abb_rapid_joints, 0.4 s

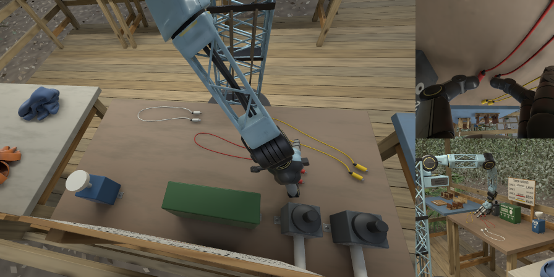R joints 18 86 40 83 -37 28 -159, 728 225 29, -8 42 -90, -100 -7 5, 20, tips 0 -23 158, 30 121 160, 0 21 160, -30 121 160. Torso joints 814. Camera 967 37 698, -48 -17 -86, -13 98 -13
MoveAbsJ [18.3,85.8,40.1,83.4,-37.1,28.1,-159.2], vmax, fine, tool0;
g_MoveTo 19.8;
Set_thumb [0.0,-22.6,158.1];
Set_index [30.3,121.1,160.2];
Set_middle [0.0,20.5,160.1];
Set_ring [-30.3,121.2,160.2];
Set_torso [814.2];

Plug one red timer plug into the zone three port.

MoveAbsJ [18.5,88.6,41.5,81.4,-40.5,29.3,-158.8], vmax, fine, tool0;
g_MoveTo 19.6;
Set_thumb [0.0,-22.6,158.5];
Set_index [30.3,125.5,155.9];
Set_middle [0.0,20.4,160.4];
Set_ring [-30.3,125.5,155.9];
Set_torso [811.7];
